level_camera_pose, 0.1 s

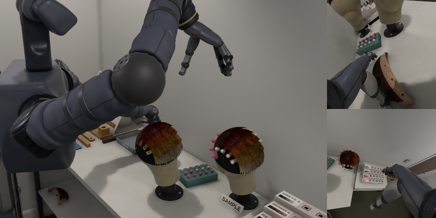R 115 231 897, 0 100 0, 98 0 21, 96, tips 15 -12 123, 21 106 124, 4 106 125, -13 107 122, -28 104 102. L 4 825 1499, -8 100 -6, -69 -1 73, 96, tips 15 36 106, 21 -130 107, 4 -130 108, -13 -130 105, -30 -123 86. Base. Camera 849, 1 36 93, 100 -3 0
R529558474500600500598500521096t500500500i500500500m500500500r500500500l500500500 L501706625492600494431499573096t500500500i500500500m500500500r500500500l500500500 B500500500

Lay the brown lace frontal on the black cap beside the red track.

L501707625492600494431499573096t500500501l499498497
